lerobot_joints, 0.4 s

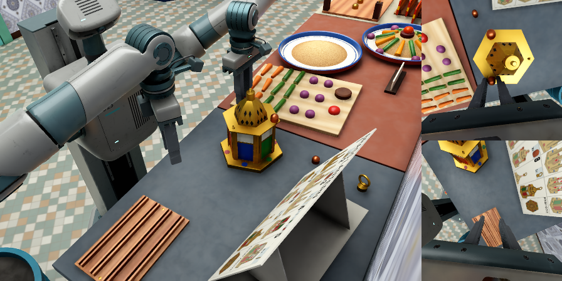R joints 123 29 -83 108 -54 102 23, 454 -98 241, 0 0 -100, 88 -47 0, 42. L joints 135 55 -103 132 -55 91 76, 386 254 151, 0 0 -100, 2 -100 0, 27. Torso joints 487. Base. Camera 939 -449 794, -53 52 -67, 75 66 -8
{"right_j1.pos": 123.5, "right_j2.pos": 29.3, "right_j3.pos": -82.8, "right_j4.pos": 108.0, "right_j5.pos": -54.2, "right_j6.pos": 101.7, "right_j7.pos": 22.7, "right_grip.pos": 33, "left_j1.pos": 135.4, "left_j2.pos": 54.7, "left_j3.pos": -103.2, "left_j4.pos": 132.0, "left_j5.pos": -55.0, "left_j6.pos": 91.4, "left_j7.pos": 75.6, "left_grip.pos": 21, "t1.pos": 487.2, "forward.pos": 0.0, "left.pos": 0.0, "turn_left.pos": 0.0}

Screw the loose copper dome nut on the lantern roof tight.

{"right_j1.pos": 123.5, "right_j2.pos": 29.3, "right_j3.pos": -82.8, "right_j4.pos": 108.1, "right_j5.pos": -54.2, "right_j6.pos": 101.7, "right_j7.pos": 22.7, "right_grip.pos": 33, "left_j1.pos": 128.3, "left_j2.pos": 55.2, "left_j3.pos": -94.4, "left_j4.pos": 131.9, "left_j5.pos": -55.7, "left_j6.pos": 95.5, "left_j7.pos": 22.9, "left_grip.pos": 12, "t1.pos": 487.2, "forward.pos": -0.1, "left.pos": 0.1, "turn_left.pos": 0.0}
